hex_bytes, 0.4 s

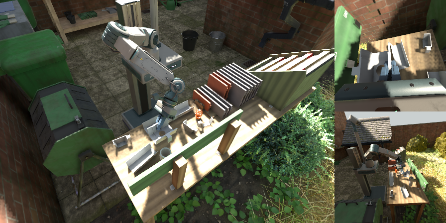R -43 722 528, -41 75 -52, -58 22 78, 6. Base. Camera 965, 1 75 66, 100 -1 0

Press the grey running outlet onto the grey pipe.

92C5738E67C8809831FEE800800800
